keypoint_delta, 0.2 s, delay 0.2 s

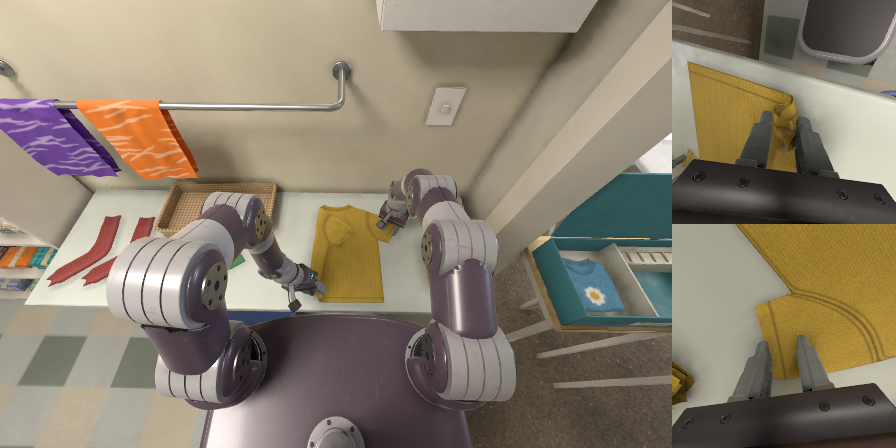R 202 868 532, 0 100 -1, -86 1 51, 31. L -62 846 289, 46 89 0, -89 46 2, 30. Base. Head 0 57. Camera 883, 0 84 54, 100 0 0

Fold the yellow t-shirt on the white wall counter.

R500503499501499500501499500 L534493499447507501441534501 B500500500
